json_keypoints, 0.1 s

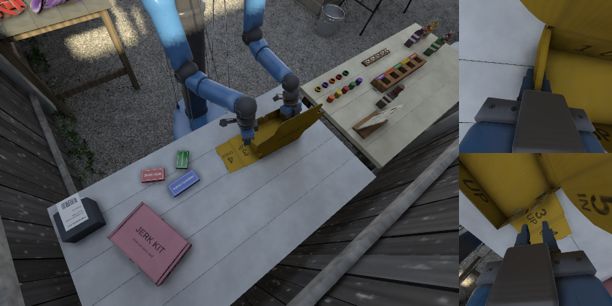R 534 -97 103, 8 13 -99, 90 -44 1, 28. L 563 178 23, 49 -3 -87, -7 -100 0, 13. Base. Camera 827 -464 893, -32 31 -90, 57 82 8
{"right": {"points": [524.2, -112.6, 221.2, 512.1, -86.1, 102.3, 555.2, -107.1, 102.9]}, "left": {"points": [504.9, 181.6, 127.7, 562.3, 161.1, 23.0, 564.5, 194.4, 23.0]}, "base": [0.0, 0.0, 0.000]}

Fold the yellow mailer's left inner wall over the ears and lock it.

{"right": {"points": [531.7, -139.0, 214.2, 535.9, -115.9, 96.1, 551.3, -128.8, 95.8]}, "left": {"points": [523.0, 183.8, 122.7, 581.4, 163.1, 18.9, 583.3, 191.6, 18.2]}}
